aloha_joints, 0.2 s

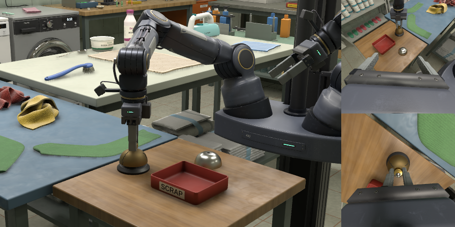R joints 18 59 47 61 -59 83 -93, 613 -203 70, 0 0 -100, -86 -51 0, 23. L joints -19 -11 -7 128 28 30 107, 385 93 256, 50 -61 -61, -82 -56 -11, 110. Torso joints 449. Camera 1676 624 581, -79 -53 -30, -56 83 2
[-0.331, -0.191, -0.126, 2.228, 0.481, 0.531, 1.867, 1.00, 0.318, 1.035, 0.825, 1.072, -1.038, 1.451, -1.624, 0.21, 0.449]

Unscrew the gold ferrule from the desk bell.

[-0.332, -0.189, -0.129, 2.231, 0.485, 0.528, 1.861, 1.00, 0.343, 1.060, 0.890, 1.077, -1.094, 1.475, -2.101, 0.11, 0.450]
